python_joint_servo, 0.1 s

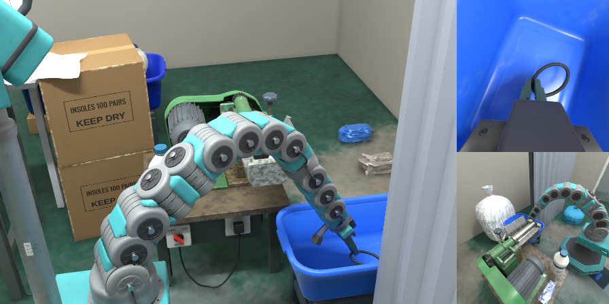R joints 74 19 -4 23 4 1 3, 267 -664 290, 12 -45 -89, -96 -26 0, 7. Torso joints 179. Camera -925 -144 1401, 85 -11 -51, -15 -99 -4
arm.servo_j([1.297, 0.330, -0.064, 0.399, 0.074, 0.024, 0.056])
arm.gripper.move(0.007)
torso.move(0.179)

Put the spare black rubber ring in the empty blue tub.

arm.servo_j([1.322, 0.358, -0.086, 0.384, 0.084, 0.012, 0.073])
arm.gripper.move(0.000)
